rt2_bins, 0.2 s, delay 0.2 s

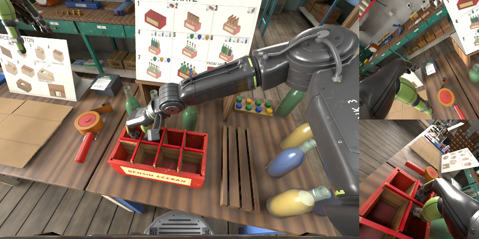R 390 137 135, 0 5 -100, 20 98 4, 16, tips 15 32 124, 24 62 125, 6 63 125, -10 41 64, -22 40 59. L 522 388 416, 0 0 -100, -100 -1 0, 96, tips 15 12 123, 21 -106 124, 4 -106 125, -13 -107 122, -28 -104 102. Base. Head 0 52. Camera 99 3 601, 62 0 -79, 0 -100 0

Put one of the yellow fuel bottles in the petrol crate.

0 129 103 141 128 128 125 144 128 126 128 128 130 128 128 131 128 128 127 128 128 128 128 128 128 128 128 128 128 0 128 128 128 128 128 128 128 128 128 128 128 128 128 128 128 128 128 128 128 128
